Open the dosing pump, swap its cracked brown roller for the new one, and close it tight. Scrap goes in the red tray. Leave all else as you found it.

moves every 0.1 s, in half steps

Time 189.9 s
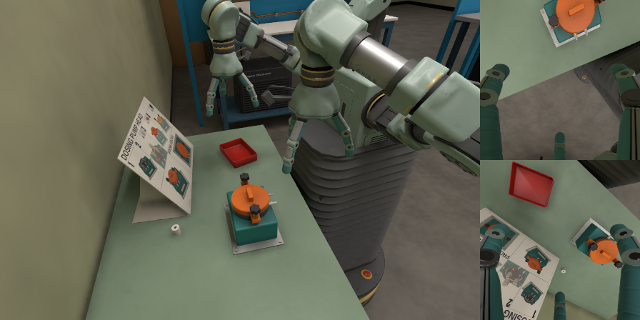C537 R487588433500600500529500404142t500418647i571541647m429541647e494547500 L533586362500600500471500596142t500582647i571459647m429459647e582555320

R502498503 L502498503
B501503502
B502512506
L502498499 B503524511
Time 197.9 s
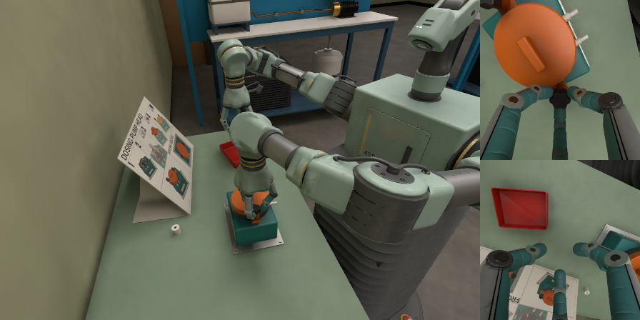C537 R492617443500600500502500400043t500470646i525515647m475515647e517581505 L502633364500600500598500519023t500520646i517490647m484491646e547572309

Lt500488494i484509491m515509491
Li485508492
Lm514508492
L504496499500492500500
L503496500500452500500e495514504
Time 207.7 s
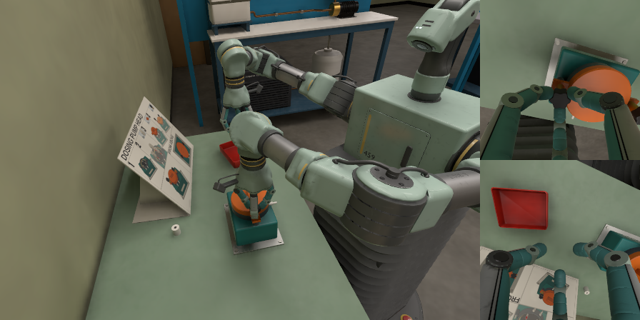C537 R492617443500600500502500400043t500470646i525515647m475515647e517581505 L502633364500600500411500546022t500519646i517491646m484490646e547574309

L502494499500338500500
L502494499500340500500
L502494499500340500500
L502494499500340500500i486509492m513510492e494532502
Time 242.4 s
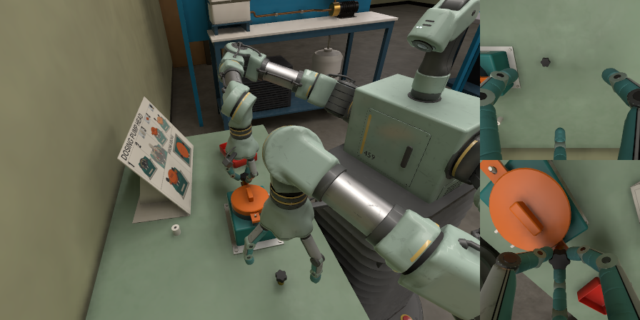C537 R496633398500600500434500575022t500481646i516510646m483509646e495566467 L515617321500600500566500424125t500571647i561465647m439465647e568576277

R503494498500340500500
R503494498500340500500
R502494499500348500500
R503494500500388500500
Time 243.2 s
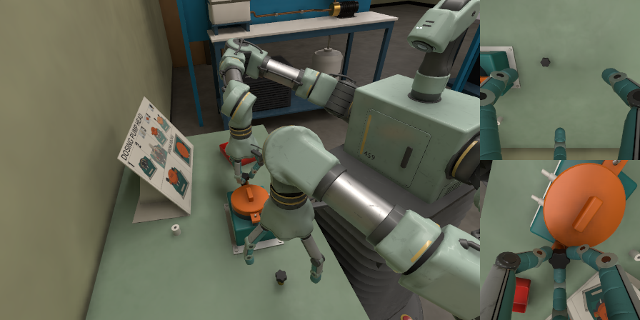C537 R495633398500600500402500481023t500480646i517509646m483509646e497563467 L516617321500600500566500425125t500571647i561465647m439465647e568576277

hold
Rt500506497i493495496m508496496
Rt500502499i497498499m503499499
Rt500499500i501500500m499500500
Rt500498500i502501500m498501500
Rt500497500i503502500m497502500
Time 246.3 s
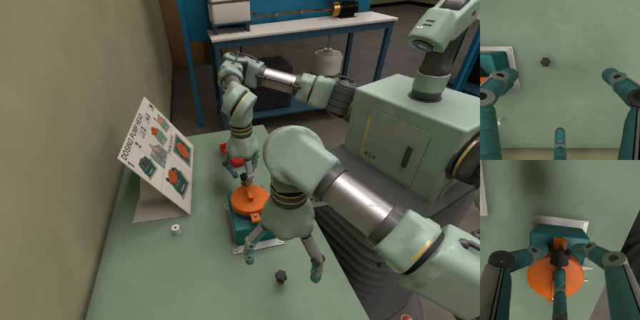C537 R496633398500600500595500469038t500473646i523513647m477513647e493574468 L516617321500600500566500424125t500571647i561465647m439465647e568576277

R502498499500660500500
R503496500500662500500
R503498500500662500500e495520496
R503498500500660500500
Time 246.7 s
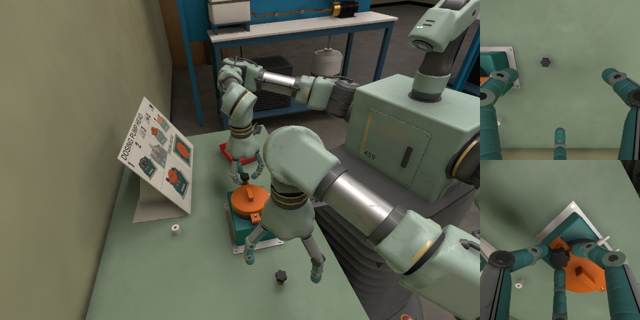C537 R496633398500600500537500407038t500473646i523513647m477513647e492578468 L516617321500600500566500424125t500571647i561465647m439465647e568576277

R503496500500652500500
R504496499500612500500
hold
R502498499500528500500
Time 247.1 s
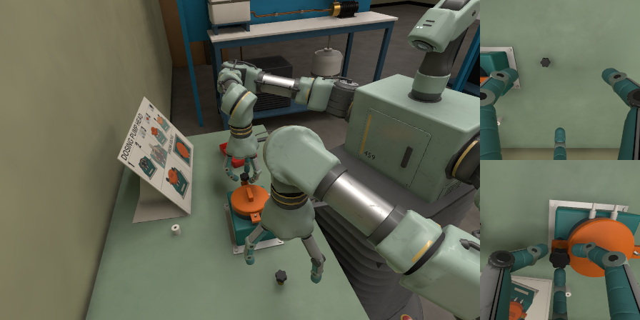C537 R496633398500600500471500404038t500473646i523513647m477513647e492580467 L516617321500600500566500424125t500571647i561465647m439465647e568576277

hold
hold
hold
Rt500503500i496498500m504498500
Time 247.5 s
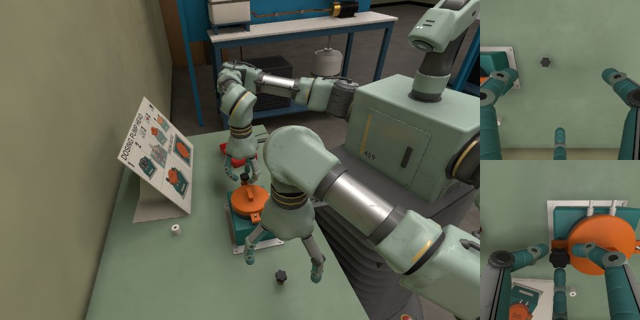C537 R496633398500600500467500405038t500473646i523513647m477513647e492581467 L516617321500600500566500424125t500571647i561465647m439465647e568576277

Rt500511500i489494500m511494500
Rt500511500
Rt500503500i498499499m502499499
Rt500503498i495497496m506497496
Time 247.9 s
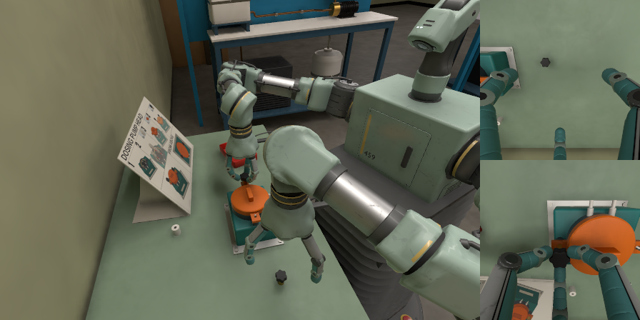C537 R496633398500600500467500405025t500479647i517510647m482510647e492581467 L516617321500600500566500424125t500571647i561465647m439465647e568576277

Rt500508495i488493492m512493492
Rt500512494i484490491m517490491
Ri485491492m515491492
R504494499500492503500
R504494499501452502500
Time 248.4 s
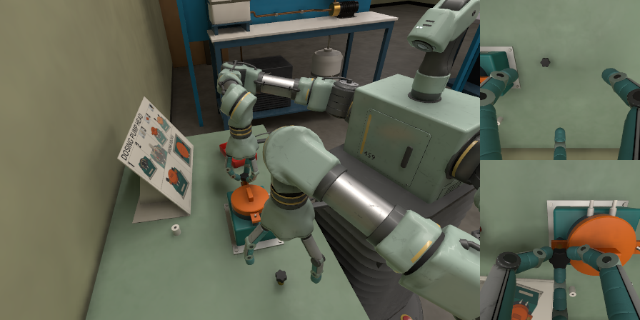C537 R496633398500600500468500405022t500480646i516509646m484509646e492581467 L516617321500600500566500424125t500571647i561465647m439465647e568576277

R504494499501404502500
R503494500500368500500
R503494500500350500500
R503494500500344500500
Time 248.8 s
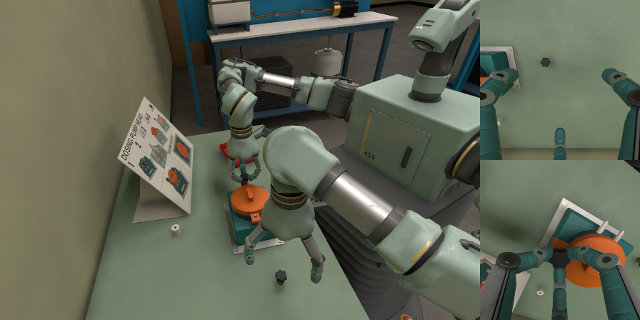C537 R496633398500600500526500404022t500480646i516510646m483509646e492578468 L516617321500600500566500424125t500571647i561465647m439465647e568576277

R503494500500340500500e506472498
R502494499500340500500
R502494499500340500500
R502494499500340500500
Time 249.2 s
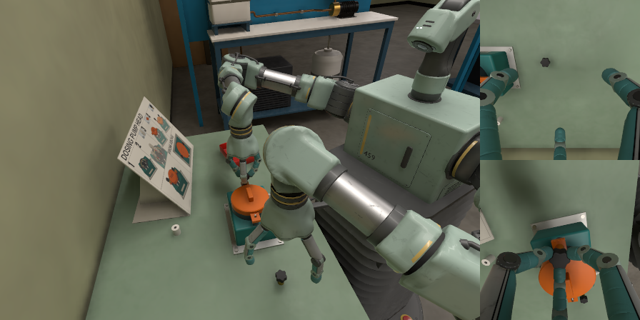C537 R496633398500600500591500458022t500480646i516510646m483509646e493574468 L516617321500600500566500424125t500571647i561465647m439465647e568576277

R502494499501340502500
R502494499501338502500
R503494498500338500500
R503494498500338500500e505476496
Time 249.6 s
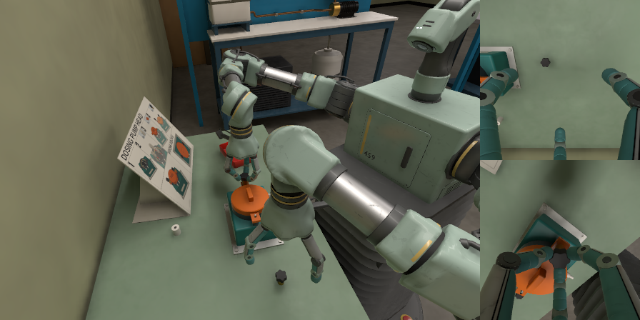C537 R496633398500600500591500542022t500481646i516510646m483509646e494571468 L516617321500600500566500424125t500571647i561465647m439465647e568576277

R503494498500340500500
R503494498500340500500
R503494498500340500500
R503494498500340500500
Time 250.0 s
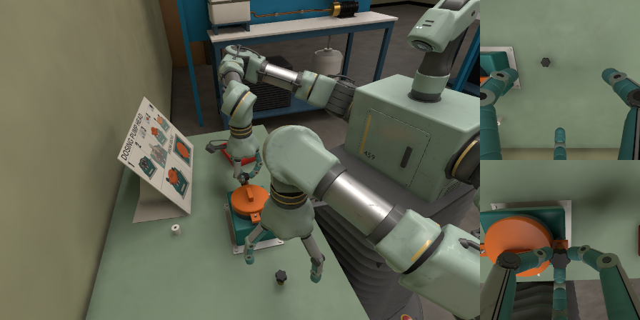C537 R496633398500600500526500597022t500481646i516510646m483509646e495568468 L516617321500600500566500424125t500571647i561465647m439465647e568576277

R503494498500338500500i487490493m516492492
R504494499500338500500
R504494499500338500500e505480494
R504494499500340500500
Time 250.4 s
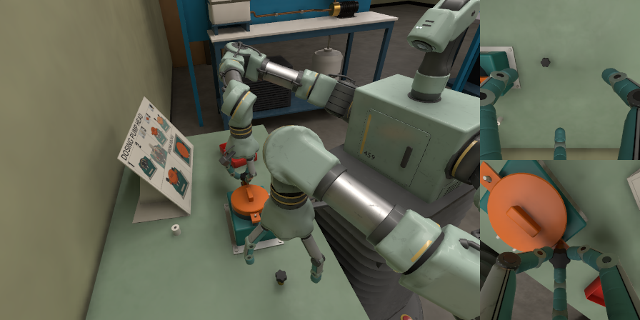C537 R496633398500600500443500582022t500481646i516510646m484510646e496566468 L516617321500600500566500424125t500571647i561465647m439465647e568576277

R503494498500340500500
R503494498500340500500
R504494499500348500500
R504494499500388500500
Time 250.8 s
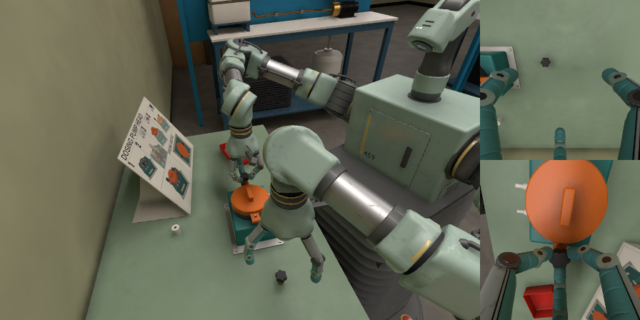C537 R496633398500600500400500510022t500481646i516510646m483509646e497563467 L516617321500600500566500424125t500571647i561465647m439465647e568576277

R504494499500434500500
hold
hold
hold
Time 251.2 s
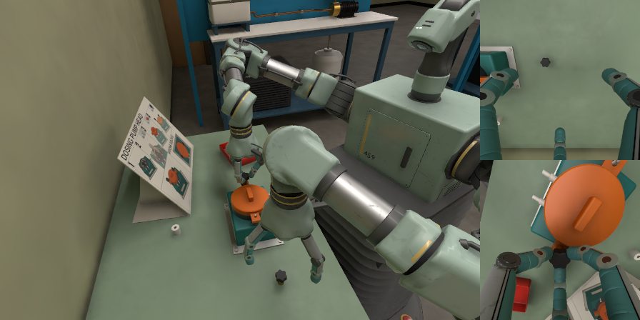C537 R496633398500600500402500481022t500481646i516510646m484509646e497563467 L516617321500600500566500425125t500571647i561465647m439465647e568576277

hold
Rt500508496i490493494m512493494
Rt500503499i496497498m504498498
Rt500499500i501500500m499500500
Rt500498500i502501500m498501500
Rt500497500i503501500m498501500
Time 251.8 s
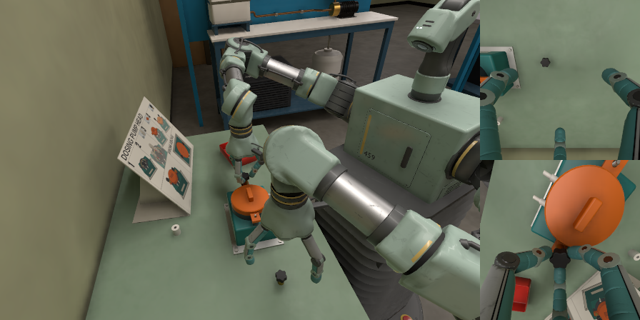C537 R496632398500600500402500481027t500479646i518511646m481511647e497563467 L516617321500600500566500424125t500571647i561465647m439465647e568576277

Rt500496500i503502500m497502500
R502498499t500496500i504502500m496503500
Rt500497500i504502500
Rm498501500
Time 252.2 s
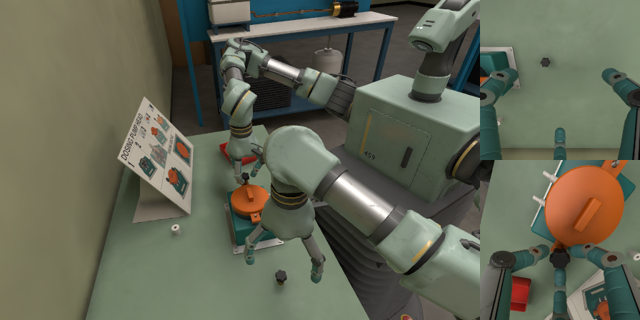C537 R496632398500600500402500481036t500474646i522513646m477513647e497563467 L516617321500600500566500424125t500571647i561465647m439465647e568576277

Rt500499501
R503498500500508500500
R503498500500548500500t500499500
R503498500500594500500e496504495
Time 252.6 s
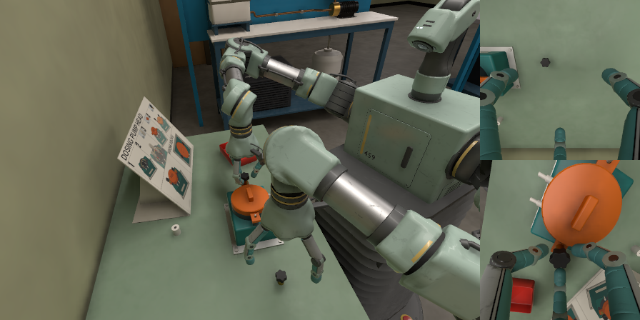C537 R496632398500600500400500493038t500473647i523513646m477513647e497563467 L516617321500600500566500424125t500571647i561465647m439465647e568576277

R503498500500632500500
R504498499500650500500
R504498499500658500500
R504496499500660500500
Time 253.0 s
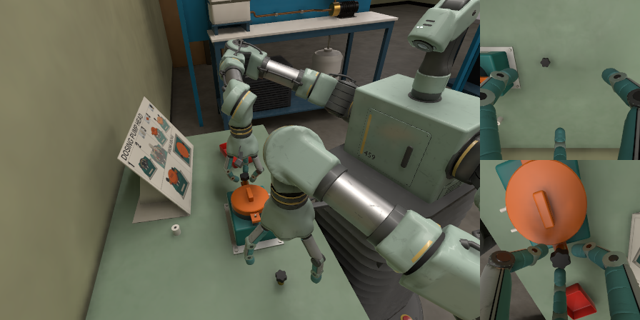C537 R496632398500600500426500567038t500473646i523513646m477513647e496564467 L516617321500600500566500424125t500571647i561465647m439465647e568576277

R503496500500660500500
R503496500501660502500
R503498500501660502500e494514495
R502498499500660500500
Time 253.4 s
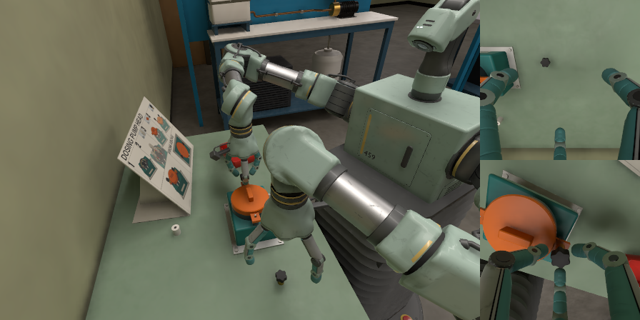C537 R496632398500600500503500600038t500473646i523513646m477513647e495567468 L516617321500600500566500424125t500571647i561465647m439465647e568576277

R502498499500660500500
R502498499498660501500
R503498500500660500500
R504498499500660500500e495514496
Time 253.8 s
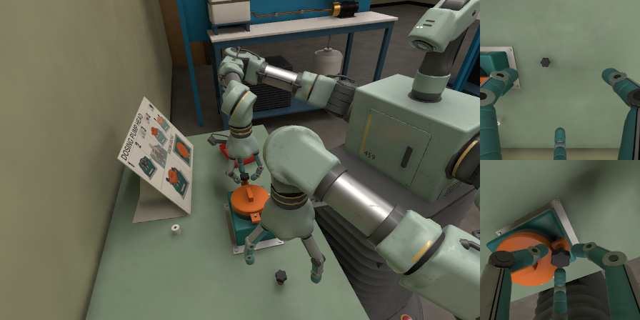C537 R496632398500600500578500562038t500473646i523513646m477513647e494570468 L516617321500600500566500424125t500571647i561465647m439465647e568576277

R504496499500662500500
R503496500500662500500
R503496500500660500500
R503498500500660500500
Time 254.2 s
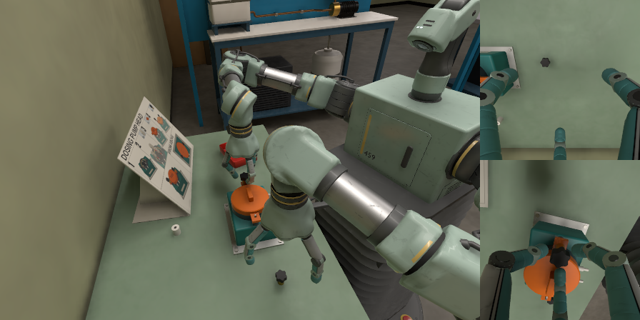C537 R496632398500600500598500480038t500473646i523513646m477513647e494572468 L516617321500600500566500424125t500571647i561465647m439465647e568576277

R503498500500660500500
R503498500500660500500
R502498499500660500500
R503498498500660500500
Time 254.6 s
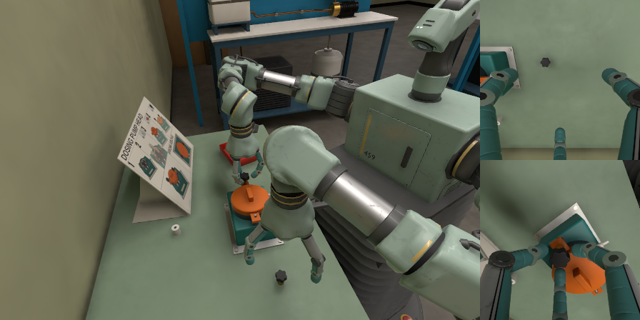C537 R496632398500600500548500412038t500473646i523513646m477513647e493576468 L516617321500600500566500424125t500571647i561465647m439465647e568576277

R503498498500662500500e494520495
R504498499500654500500
R503496500500612500500
R503496500500564500500
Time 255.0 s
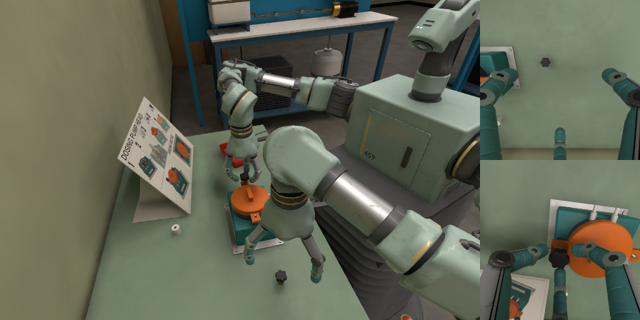C537 R496632398500600500475500403038t500473646i523513646m477513647e492579467 L516617321500600500566500424125t500571647i561465647m439465647e568576277

R503496500500528500500
hold
hold
R502498499
Rt500503500i497498500m504498500
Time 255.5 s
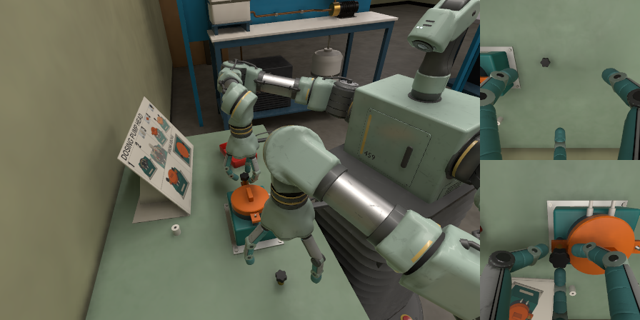C537 R496632398500600500467500406038t500473646i523513646m477513647e492580468 L516617321500600500566500424125t500571647i561465647m439465647e568576277

Rt500511500i490494500m511494500
Rt500511500
Rt500501500i498499499m502498499
Rt500504497i494497496m507495495
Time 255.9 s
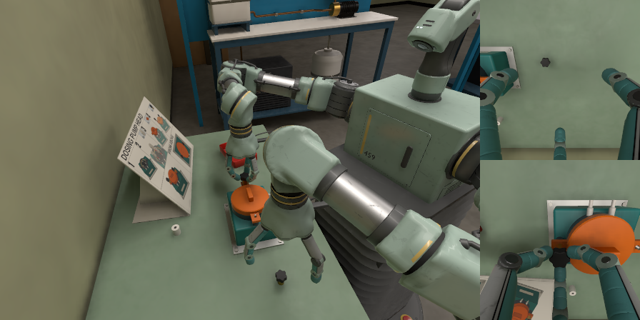C537 R496632398500600500467500405025t500479647i517510647m483510648e492580467 L516617321500600500566500424125t500571647i561465647m439465647e568576277

Rt500509495i488493493m514492492
Rt500512494i485492492m516490491
Ri486492493
R504496499500492500500t500507497i491495496m510494495
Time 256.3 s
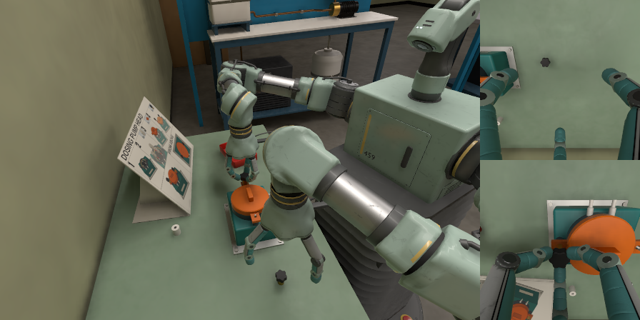C537 R496633398500600500467500405022t500480646i516509646m484509646e492580467 L516617321500600500566500424125t500571647i561465647m439465647e568576277

R504496499500452500500
R503496500500404500500i492495496
R503496500500368500500
R503496500501350502500
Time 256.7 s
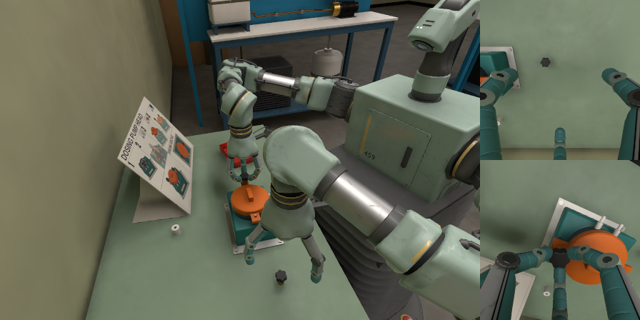C537 R496633398500600500516500401023t500480646i516510646m483509646e492579468 L516617321500600500566500424125t500571647i561465647m439465647e568576277

R502496499501344502500t500508497i491494495m512494494
R502494499500340500500t500509496i489493494m513493493
R502496499500340500500t500511495i488492493m515492492e505472496
R502494499500340500500i487492493m515491492
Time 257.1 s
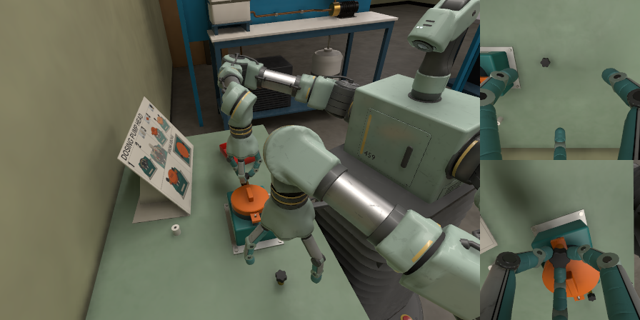C537 R496633398500600500585500448023t500480646i517509646m484509646e493575468 L516617321500600500566500424125t500571647i561465647m439465647e568576277

R502494499500340500500
R502494499500338500500
R502494499500338500500
R502494499500338500500
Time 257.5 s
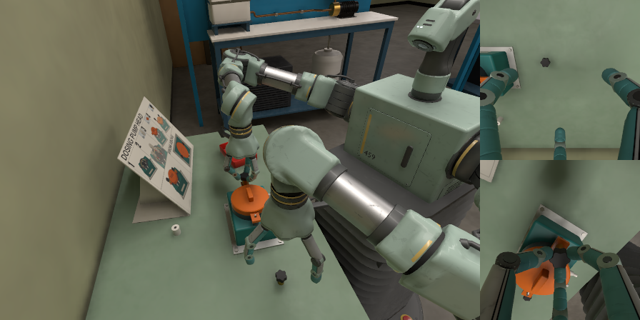C537 R496633398500600500595499532022t500480645i516510646m484509646e494571468 L516617321500600500566500424125t500571647i561465647m439465647e568576277

R502494499500340500500
R502494499500340500500
R502494499500340500500e505478494
R502494499498340501500
